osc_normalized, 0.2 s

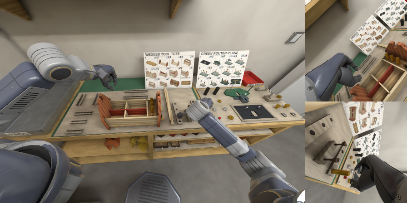R 507 -250 128, 7 -67 -74, 100 5 5, 19, tips 15 23 124, 15 71 125, 6 44 74, -10 40 66, -21 39 60. L 448 250 312, 17 -2 -98, -98 13 -17, 5, tips 15 -32 124, 16 -62 126, 6 -43 74, -10 -41 66, -21 -39 60. Base. Head 9 49. Camera 111 13 621, 65 10 -75, 15 -99 0

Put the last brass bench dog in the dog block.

[0.003, 0.003, -0.096, 0.000, 0.000, 0.000, 0.60, 0.000, 0.000, 0.000, 0.000, 0.000, 0.000, 0.000, 0.000, 0.000, 0.000, 0.000, 0.000, 0.000, 0.000, 0.000, 0.000, 0.000, 0.000, 0.000, 0.000, 0.000, 0.88, 0.000, 0.000, 0.000, 0.000, 0.000, 0.000, 0.000, 0.000, 0.000, 0.000, 0.000, 0.000, 0.000, 0.000, 0.000, 0.000, 0.000, 0.000, 0.000, 0.000]
